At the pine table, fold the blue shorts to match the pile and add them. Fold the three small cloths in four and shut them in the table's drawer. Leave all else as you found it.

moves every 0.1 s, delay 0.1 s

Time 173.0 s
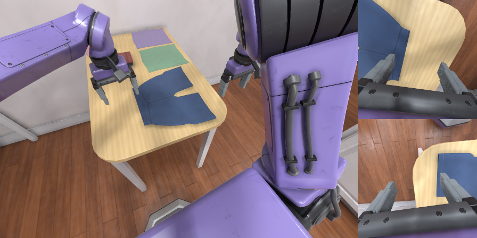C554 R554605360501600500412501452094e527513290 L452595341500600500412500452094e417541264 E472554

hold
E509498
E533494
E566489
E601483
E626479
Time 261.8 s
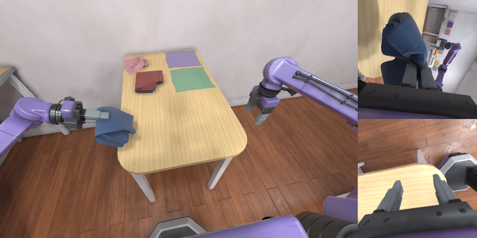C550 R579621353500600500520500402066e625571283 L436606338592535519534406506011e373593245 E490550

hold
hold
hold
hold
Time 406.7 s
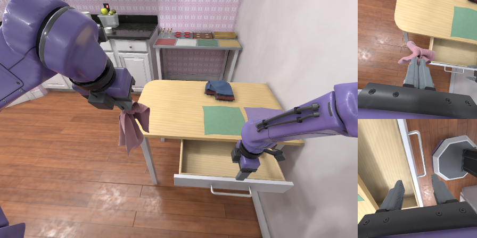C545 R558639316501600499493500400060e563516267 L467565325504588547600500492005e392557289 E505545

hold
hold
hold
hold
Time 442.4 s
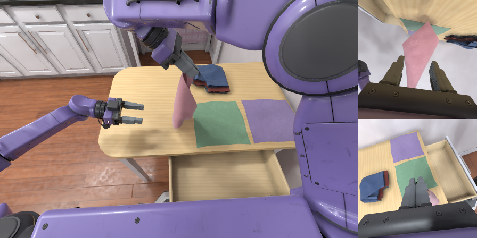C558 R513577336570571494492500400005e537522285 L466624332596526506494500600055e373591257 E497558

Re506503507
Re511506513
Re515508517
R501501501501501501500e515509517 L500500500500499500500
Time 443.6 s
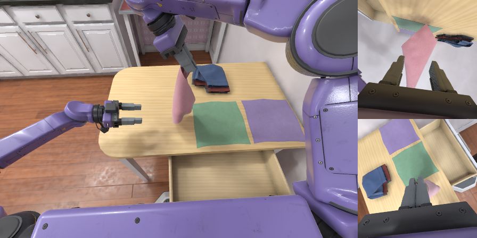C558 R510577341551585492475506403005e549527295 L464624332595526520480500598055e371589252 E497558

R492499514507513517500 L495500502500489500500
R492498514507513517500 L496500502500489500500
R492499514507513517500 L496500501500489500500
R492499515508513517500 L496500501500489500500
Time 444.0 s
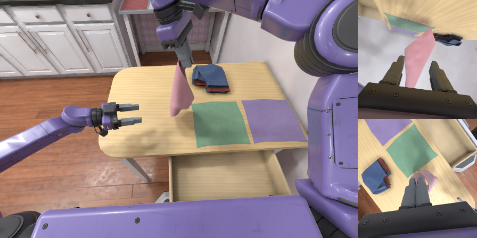C558 R508576345533594493460507409005e556529298 L462624333591526531468500595055e370587247 E497558

R492499515508513518500 L496500502500488500500
R491499515508513518500e524506505 L497499502500489500500
R491498515508513518500e524507505 L497500502500489500500
R491499516508513517500 L498500502500489500500
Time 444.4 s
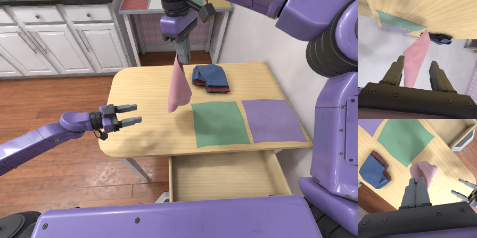C558 R505576350514599497446505416005e563530299 L461624333587526542456500590055e369584244 E497558

R491499516508513517500 L498500502500489500500
R491499516508514515500 L498500502500489500500
R492499516509516511500 L498500502500490500500
R492499516510518507500 L498500502500491500500
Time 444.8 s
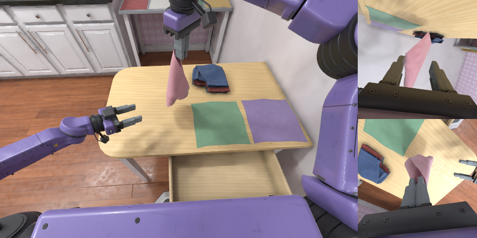C558 R502576355496600505434501425005e569532300 L460624334581526552446500584055e368583242 E497558

R492499517510519505500 L498500503500491500500
R491499517510520504500 L499500503500491500500
R491499517510520503500e494495498 L499499503500491500500
R491499517511521503500e492495498 L499499504500492500500
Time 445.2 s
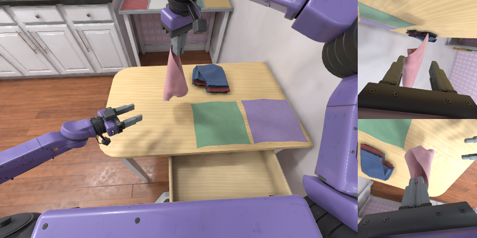C558 R499576360492598517419504441005e570531299 L460624335575526560438500578055e368583240 E497558

R490499516511521503500 L498499504500492500500
R489499516510520503500 L498500505500492500500
R488498516510520503500 L498500504500492500500
R487498516510520503500 L498500504500492500500
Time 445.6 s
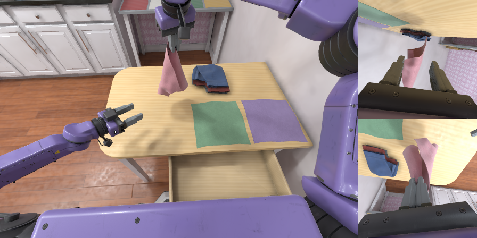C558 R496576365495595529408507461005e567529299 L459624336570526566431500572055e368585239 E497558

R487498516511520503500 L498500505500491500500
R486499515511520503500 L498500505500491500500
R486499515510520503500 L499500506501491500500
R485498515510521503500 L498500506501492500500
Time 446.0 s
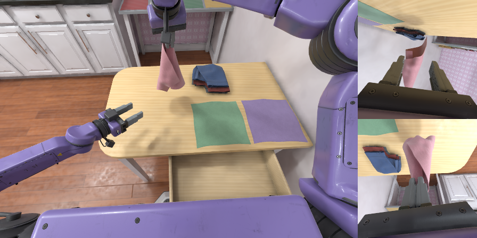C558 R492575370499591541402507483005e560528297 L459625338563526573425500566055e369586239 E497558

R485498515510521503500e471502497 L498500506500492500500
R485498515511521503500 L498500506500492500500
R485499515511520503500 L498499506500492500500
R486499514510519503500 L498500506500492500500e501498509
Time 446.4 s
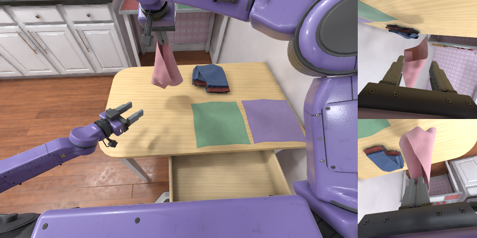C558 R487575375507587550400504507005e551528296 L458625340557526578419500559055e369587240 E497558

R487499511508516502500 L498500505500493500500e500495509
R491499508506511501500 Le500494508
R495499505504506501500
L500500501500499500500
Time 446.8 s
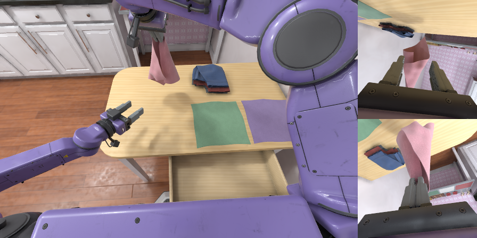C558 R483575379514582555403501524005e541530295 L458625341551526582415500553055e369586243 E497558

hold
hold
hold
hold
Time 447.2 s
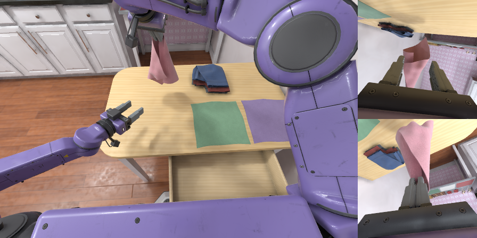C558 R483575379514582556403499525005e540531295 L457625341550526582415500552055e369586243 E497558

hold
hold
hold
hold
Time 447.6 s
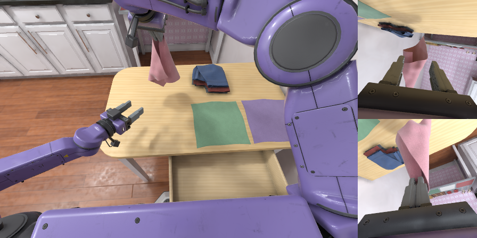C558 R483575379514582556403500525005e540531295 L457625341551526582415500552055e369586243 E497558

hold
hold
hold
hold
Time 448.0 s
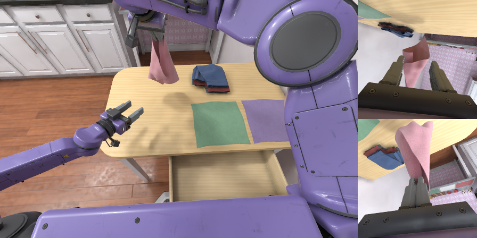C558 R483575379514582556403500525005e540531295 L457625341551526582415500552055e369586243 E497558

hold
hold
hold
hold
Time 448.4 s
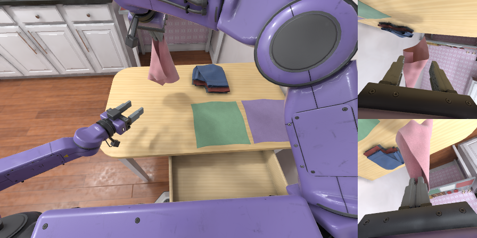C558 R483575379514582556403500525005e540531295 L457625341551526582415500552055e369586243 E497558

hold
hold
hold
hold
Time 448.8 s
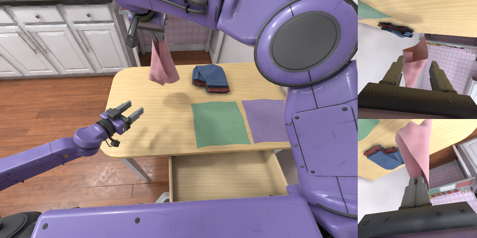C558 R483575379514582556403500525005e540531295 L457625341551526582415500552055e369586243 E497558

hold
hold
hold
hold
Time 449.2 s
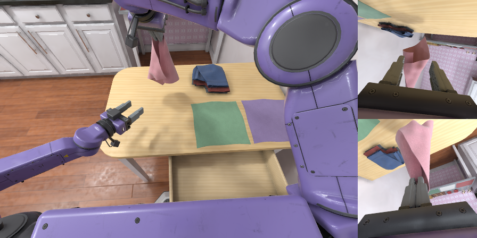C558 R483575379514582556403500525005e540531295 L457625341551526582415500552055e369586243 E497558

hold
hold
hold
hold
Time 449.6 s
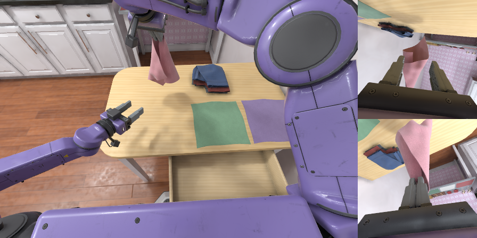C558 R483575379514582556403500525005e540531295 L457625341551526582415500552055e369586243 E497558

hold
hold
hold
hold
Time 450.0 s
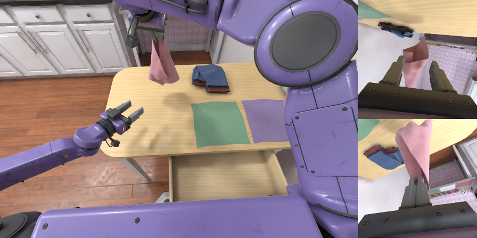C558 R483575379514582556403500525005e540531295 L457625341551526582415500552055e369586243 E497558

hold
hold
hold
hold
R500498498 L501499500500503500500
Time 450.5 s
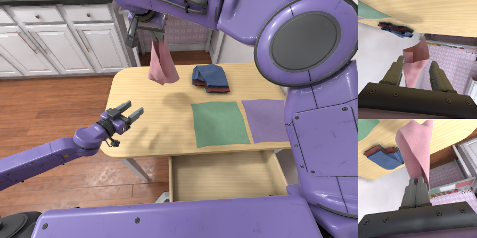C558 R483575379514582556403500525005e540531295 L457625341551526582415500552055e369586243 E497558

R500495497 L502498500500506499497
R500491496 L502496502501511499500
R500488495 L503495502501514499500
R500487494 L504495503501517499500
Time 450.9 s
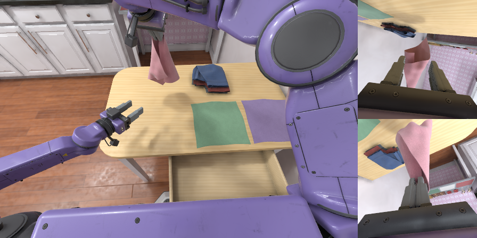C558 R483574379514582556403500525005e540530294 L458624341555525580418500557052e369585243 E497558

R500487494 L505496504501518499500
R501487494 L505497504501519499500e504522499
R501487494 L504497505501519499497e506527501
R501488494 L503496505501518499500
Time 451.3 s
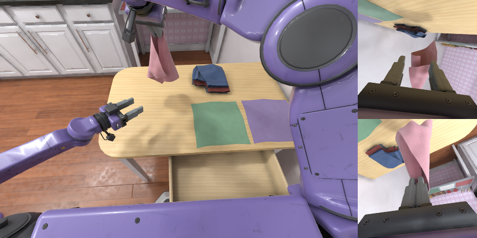C558 R483569377514582556403500525005e540528293 L460623343569523568430500571052e369588243 E497558

R500489493 L503495506501518498500
R501490494 L504494506502517496500e507517513
R501490494 L505494507503515494500e508517515
R501491494 L506493509505512491500
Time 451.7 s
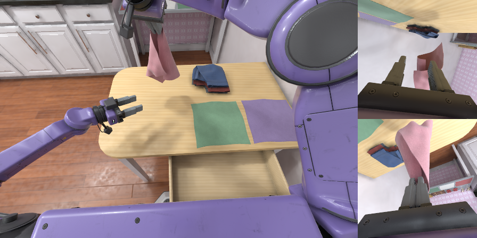C558 R483566375514582556403500525005e541526291 L460621344582522553445501584049e372595245 E497558

R500491494 L508492511506509488497
R500492494 L509491513507506485500
R500491494 L511490514507505484500
R501492494 L513491515507505483500
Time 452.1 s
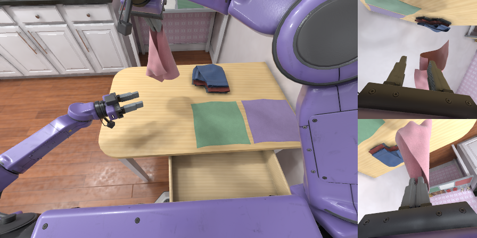C558 R483563373514582556403500525005e541525290 L463619348589509544456501590046e375603250 E497558

R501492495 L514491516507505484500
R501494495 L516491517507505483500
R501494495 L517491518507505484500
R501494495 L518491519507505483500
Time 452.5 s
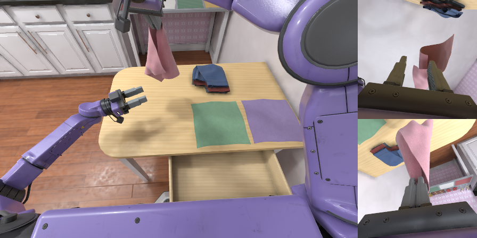C558 R483561371514582556403500525005e542524289 L467616353592489539461501592046e383614255 E497558

R501494495 L518491520507505484500
R500495495 L516492517506504486500
L513494514505503489500
R500498498 L508496508
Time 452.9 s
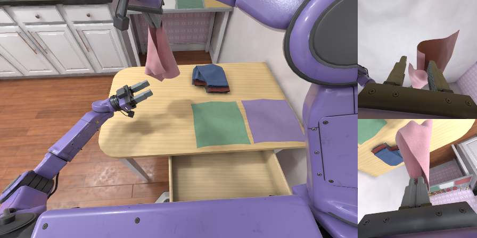C558 R483559370514582556403500525005e542522288 L472613359590470532467500594046e394622263 E497558

L504498504
L502499501500500499500
hold
hold
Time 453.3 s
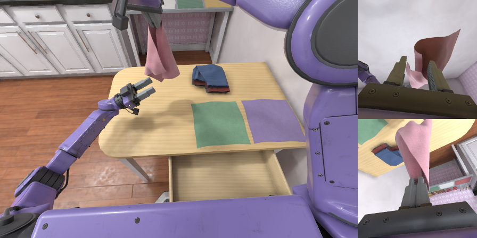C558 R483558369514582556403500525005e542522287 L474612361589464529468500595046e398624266 E497558

hold
hold
hold
hold
